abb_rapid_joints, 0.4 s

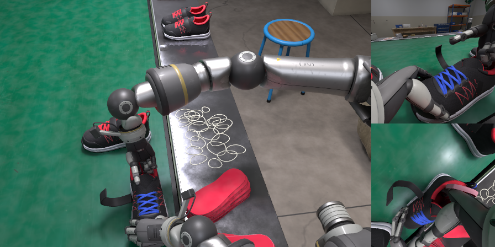R joints 123 24 -97 41 120 -89 104, 811 -145 87, -12 87 -48, -13 -50 -86, 81, tips 13 -11 103, 22 119 83, 3 119 95, -8 33 55, -18 33 50. L joints 105 22 -84 80 48 -38 85, 800 -75 26, 1 -62 -79, -100 0 -1, 75, tips 13 5 105, 17 -83 106, 3 -83 106, -11 -87 103, -22 -81 89. Torso joints 115. Camera 773 378 788, -10 -71 -70, -99 14 0
T_ROB_R: MoveAbsJ [123.4,24.4,-96.5,40.6,120.0,-88.9,104.4], vmax, fine, tool0;
T_ROB_R: g_MoveTo 80.6;
T_ROB_R: Set_thumb [12.7,-10.7,103.1];
T_ROB_R: Set_index [21.7,118.9,83.5];
T_ROB_R: Set_middle [3.1,118.6,94.6];
T_ROB_R: Set_ring [-8.2,33.5,55.1];
T_ROB_R: Set_little [-18.0,32.5,49.7];
T_ROB_L: MoveAbsJ [105.2,21.6,-84.4,80.4,47.7,-38.4,84.9], vmax, fine, tool0;
T_ROB_L: g_MoveTo 75.2;
T_ROB_L: Set_thumb [12.6,4.6,104.9];
T_ROB_L: Set_index [17.4,-82.9,106.0];
T_ROB_L: Set_middle [3.2,-83.5,105.7];
T_ROB_L: Set_ring [-11.0,-87.2,102.8];
T_ROB_L: Set_little [-22.4,-80.9,89.4];
Set_torso [115.3];

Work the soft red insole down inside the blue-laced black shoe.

T_ROB_R: MoveAbsJ [120.8,29.1,-93.5,46.8,126.7,-82.3,102.8], vmax, fine, tool0;
T_ROB_R: Set_thumb [13.0,-10.2,103.6];
T_ROB_R: Set_index [22.2,119.0,83.4];
T_ROB_R: Set_middle [3.5,116.2,96.4];
T_ROB_R: Set_ring [-8.3,33.6,55.2];
T_ROB_R: Set_little [-17.8,32.5,49.7];
T_ROB_L: MoveAbsJ [105.1,21.5,-84.5,80.0,48.3,-38.1,84.3], vmax, fine, tool0;
T_ROB_L: g_MoveTo 60.1;
T_ROB_L: Set_thumb [10.2,-37.0,102.7];
T_ROB_L: Set_index [17.4,-60.9,106.9];
T_ROB_L: Set_middle [3.6,-72.3,105.7];
T_ROB_L: Set_ring [-10.0,-82.8,103.5];
T_ROB_L: Set_little [-22.4,-76.9,91.4];
